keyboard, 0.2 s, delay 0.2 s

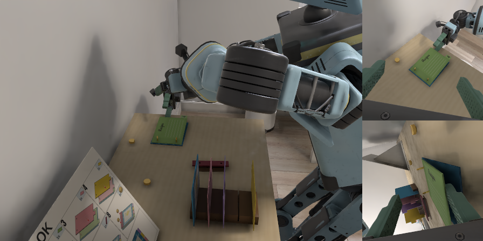R -73 684 1197, -15 29 -95, 4 96 28, 66. L -20 451 929, -35 58 73, 92 7 39, 110. Base. Camera 1537, -1 52 86, 100 2 0

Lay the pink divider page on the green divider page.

R> d2 r7 w14 j1
